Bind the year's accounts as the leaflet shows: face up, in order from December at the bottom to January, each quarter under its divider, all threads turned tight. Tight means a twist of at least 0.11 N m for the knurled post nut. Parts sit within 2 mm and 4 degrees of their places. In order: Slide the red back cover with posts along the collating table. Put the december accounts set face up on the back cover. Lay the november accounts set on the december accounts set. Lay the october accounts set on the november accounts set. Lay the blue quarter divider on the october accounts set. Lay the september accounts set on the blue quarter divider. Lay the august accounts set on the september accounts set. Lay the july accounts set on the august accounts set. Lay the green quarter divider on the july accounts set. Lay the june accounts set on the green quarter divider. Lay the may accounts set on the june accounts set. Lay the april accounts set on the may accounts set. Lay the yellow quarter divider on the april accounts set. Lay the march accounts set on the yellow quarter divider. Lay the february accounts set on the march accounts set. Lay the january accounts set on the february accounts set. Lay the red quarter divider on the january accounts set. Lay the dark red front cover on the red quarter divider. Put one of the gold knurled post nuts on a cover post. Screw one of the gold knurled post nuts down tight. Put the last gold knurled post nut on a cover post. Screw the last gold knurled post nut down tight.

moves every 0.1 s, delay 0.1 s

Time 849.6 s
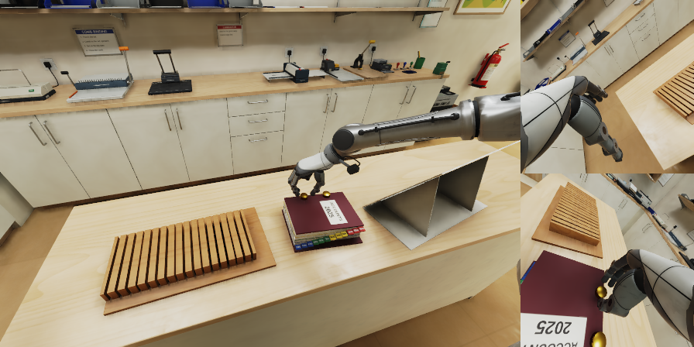C538 R537624383501600502400501504032t515527634i526575635m507575635r489543571e612536326 L358553295500600500521500402104t509510633i525388635m506387635r489387631e346560205 E488538

R499499499498448500500e466527527
R499500499498447500500
R499499499499445499500e452518528
R500500498499444499500
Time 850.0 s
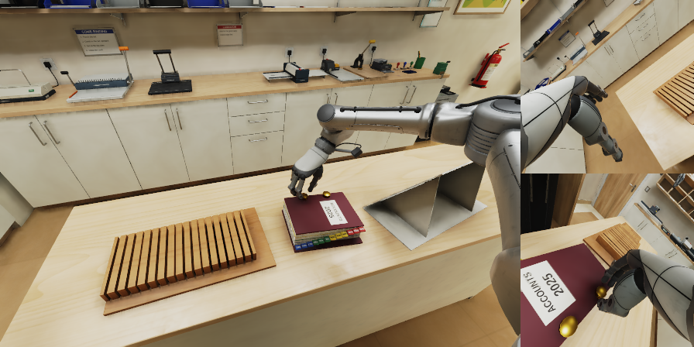C538 R537624383499600501424500435032t515527634i526575635m507575635r489543571e599546336 L358553294500600500521500402104t509510633i525388635m506387635r489387631e346560205 E488538

R500499498499443499500e450511522
R500499498499443498500
R500501499499443498500e457505514
R500505499500444498500
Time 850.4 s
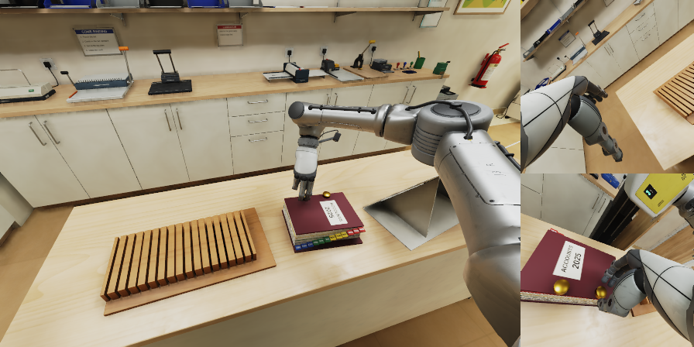C538 R537624383498600501495501400032t515527634i526575635m507575635r489543571e582549342 L358553294500600500521500402104t509510633i525388635m506387635r489387631e346561205 E488538

R501507498500449498500
R501508498500460498500e484503504
R501507498500475498500e488497502
hold
